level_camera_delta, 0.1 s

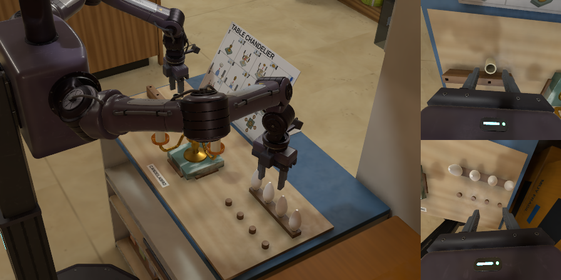R 175 1015 1100, -1 100 0, 77 1 -63, 52. L -112 1127 1698, 0 100 0, 51 -1 -86, 52. Base. Camera 2022, 1 62 78, 100 -1 0

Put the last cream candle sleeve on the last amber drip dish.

R500500500 L500520500501500501500 B500500500
